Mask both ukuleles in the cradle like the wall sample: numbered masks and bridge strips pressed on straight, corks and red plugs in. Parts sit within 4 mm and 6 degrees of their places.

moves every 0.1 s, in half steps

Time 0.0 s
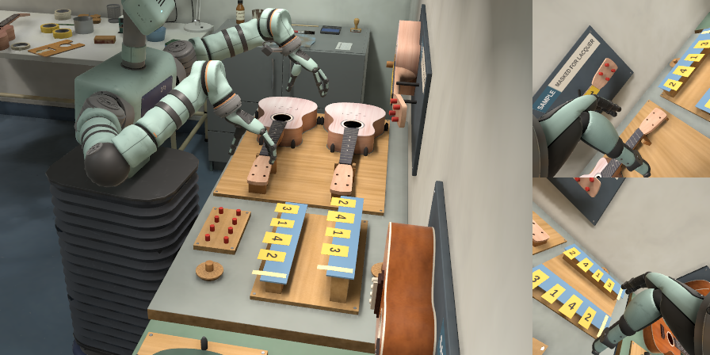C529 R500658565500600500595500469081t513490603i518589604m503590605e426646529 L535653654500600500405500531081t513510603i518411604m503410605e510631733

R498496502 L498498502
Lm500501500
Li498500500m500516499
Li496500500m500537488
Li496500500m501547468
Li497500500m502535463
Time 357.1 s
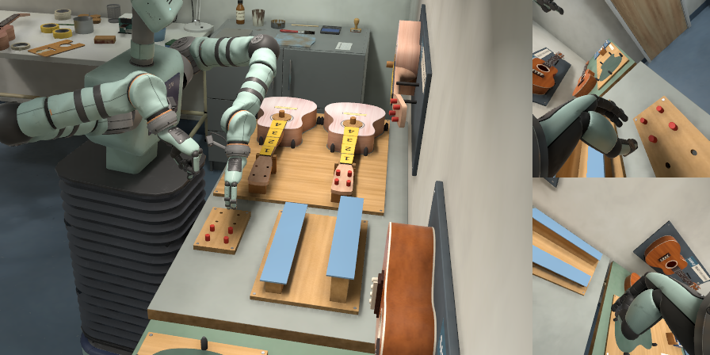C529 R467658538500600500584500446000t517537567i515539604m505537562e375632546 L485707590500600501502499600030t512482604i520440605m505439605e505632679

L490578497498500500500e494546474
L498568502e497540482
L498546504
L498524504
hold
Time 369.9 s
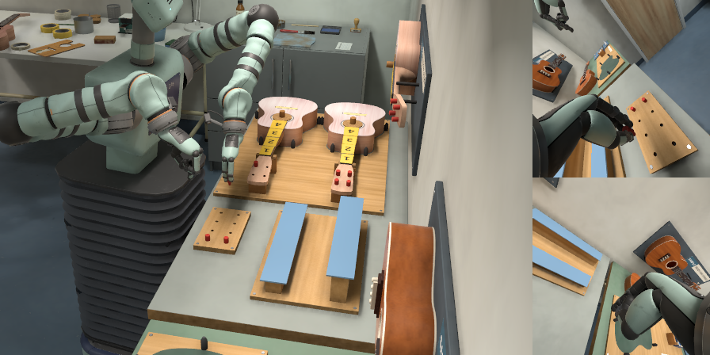C529 R467658539500600500584500446000t517537567i515539604m505537562e375632546 L485697612501600502502498600004t512470605i522454606m506452605e504614691

L550500598508500499500e525486584
L550500598508500499500e521494583
L550500598508500497500
L550500598508500497500
L550502600508500499500
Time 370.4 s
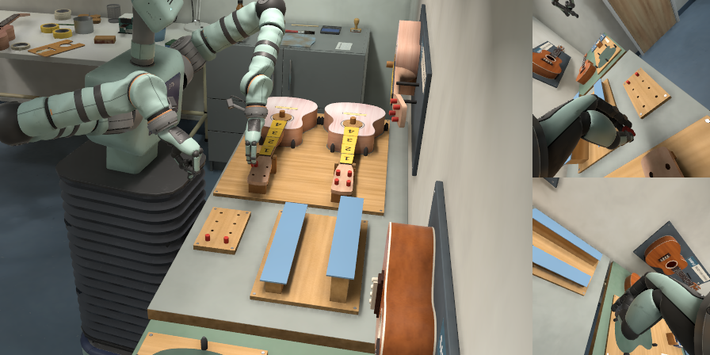C529 R467658538500600500584500446000t517537567i515539604m505537562e375632546 L499697638502600508502492600004t512470605i520454606m506452605e509612716

L550504598508500499500
L543518585508500499500
L532534568508500497500
L517536541
L505530518504500500500
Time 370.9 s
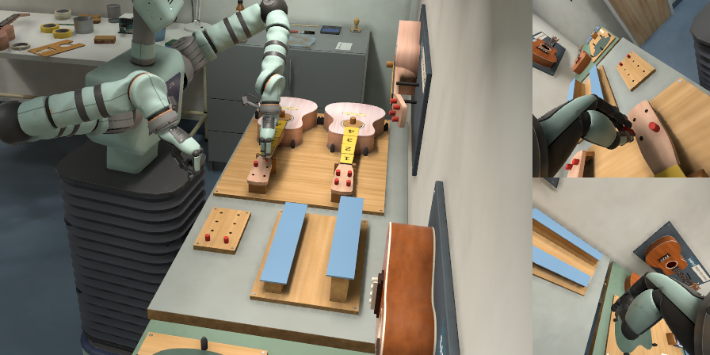C529 R467658539500600500584500446000t517537567i515539604m505537562e375632546 L508704655503599513501487599004t512470605i520454606m506452605e511618734

L500516506
hold
hold
hold
L497506506
L497514508e504506496
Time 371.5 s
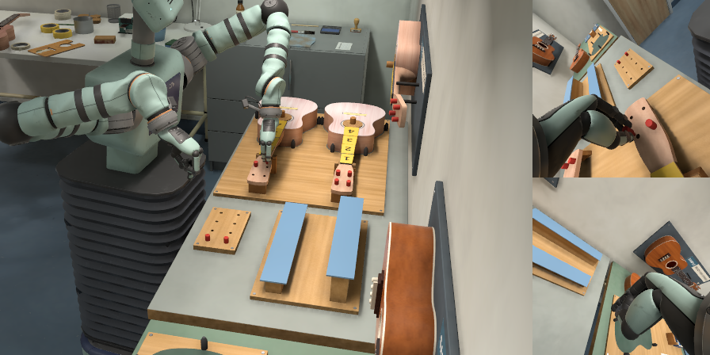C529 R467658539500600500584500446000t517537567i515539604m505537562e375632546 L508706655503599514501486599004t512470605i520454606m506452605e512619733

L500514504e503504494
L502508500
L500508502
L498506504
L498508506
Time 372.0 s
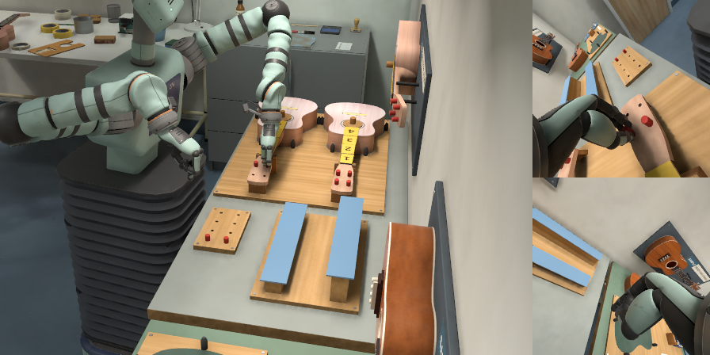C529 R467658538500600500584500446000t517537567i515539604m505537562e375632546 L509710656503599514501486599004t512470605i520454606m506452605e513620732

L498510506
L498508504
hold
hold
Lt503489497i499507498m499505498
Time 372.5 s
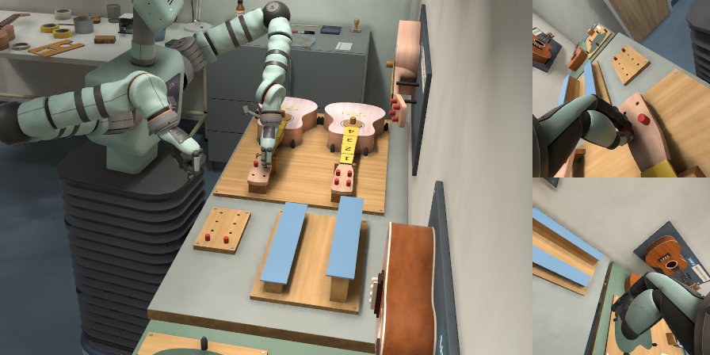C529 R467658538500600500584500446000t517537567i515539604m505537562e375632546 L509711656503599514501486599004t512470605i520454606m506452605e513622732

Lt501496499i500502499m500502499
Lt500501500i500499500m500499500
Lt500501500
Lt500502500i499498500m500498500
Lt500502500i499498500m500497500
Lt501505500i500493500m500494500
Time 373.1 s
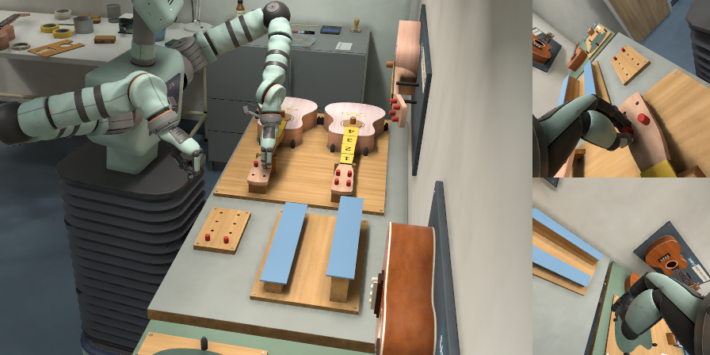C529 R467658538500600500584500446000t517537567i515539604m505537562e375632546 L509712656503599514501486599010t511473605i520451606m505450605e513622732

Lt501509500i500487499m500488500
Lt501509499m500491500
Lt501506499i500493499
Li500498500
hold
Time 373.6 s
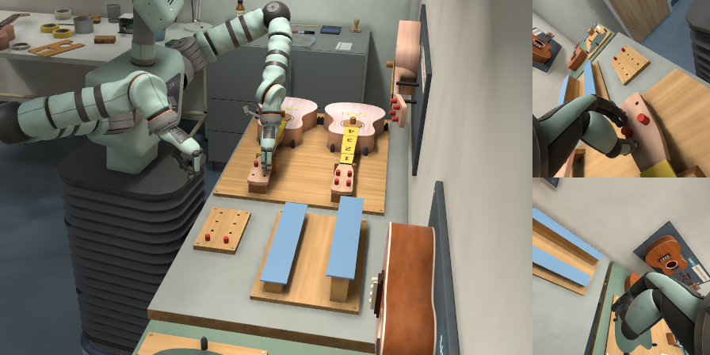C529 R467658539500600500584500446000t517537567i515539604m505537562e375632546 L509712656503599514501486599030t513482604i520439605m505439605e513622732

hold
Le509532517
Le517562537
Le515574539
Le513574531
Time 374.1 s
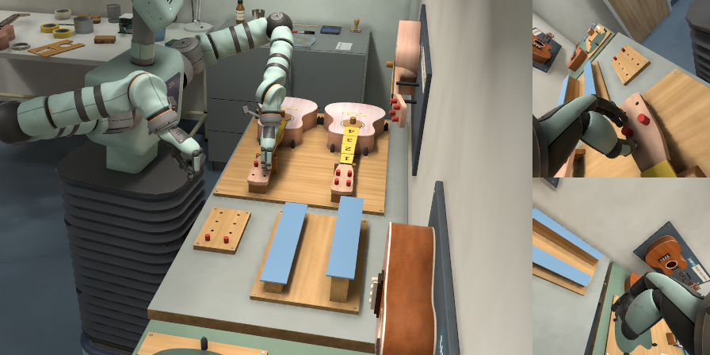C529 R467658539500600500584500446000t517537567i515539604m505537562e375632546 L509712656503599514501486599031t513482604i520439605m505439605e516632738

Re502500500 Le508576529
Le506574524
L498490500e501552516
L496482498e500516504
L495460488e501486490
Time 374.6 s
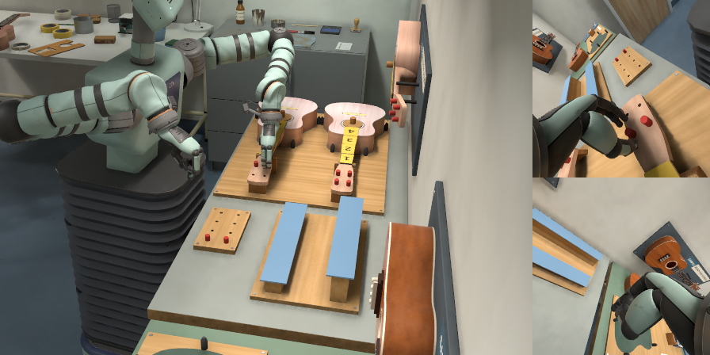C529 R467658539500600500584500446000t517537567i515539604m505537562e374631546 L508709655503599514501486599031t513482604i520439605m505439605e517646744

L490444473498500500500e504472478
L496442448496500500500e506468455
L508456425496500500500e513484433
L519474410496500500500e513498419
L526490406496500500500
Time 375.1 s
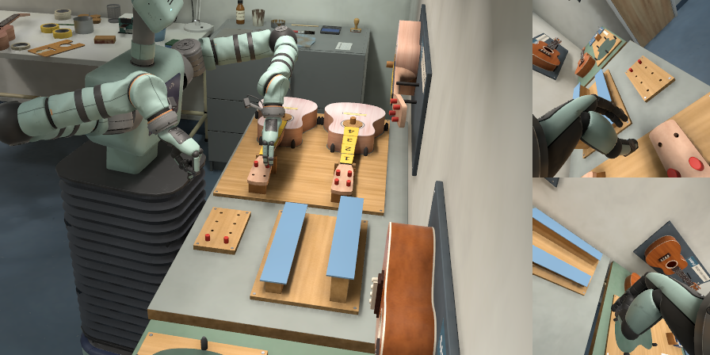C529 R467658538500600500584500446000t517537567i515539604m505537562e375632546 L511698636503599511502489599031t513482604i520439605m505439605e519641729

L526494404494500500500
L522502404494500500500
L510502405494500500500
L492504404492500499500
L472508406492500499500
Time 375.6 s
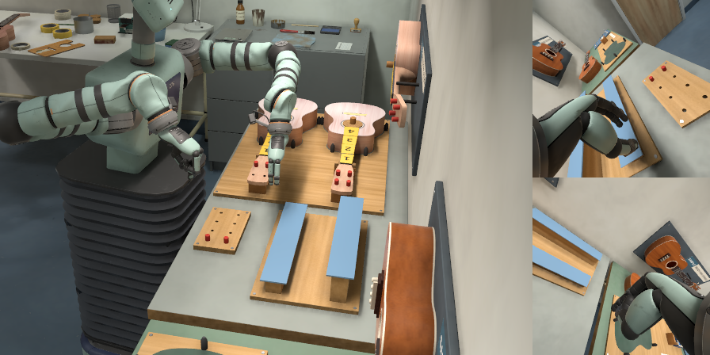C529 R467658538500600500584500446000t517537567i515539604m505537562e374631546 L513699609501600507502493600031t513482604i520439605m505439605e519645705

L455510411494500500500
L439510421494498500500
L430512429492498499500
L424514434492500499500
L421514436494500500500
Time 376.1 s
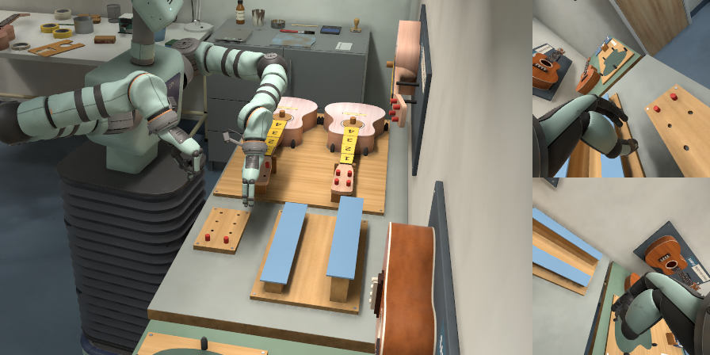C529 R467658539500600500584500446000t517537567i515539604m505537562e375631546 L495703588500600503502497600031t513482604i520439605m505439605e511648684

L425524442496500500500e459512435
L434536449494500500500e459520441
L453550466
L479564486
L494560498
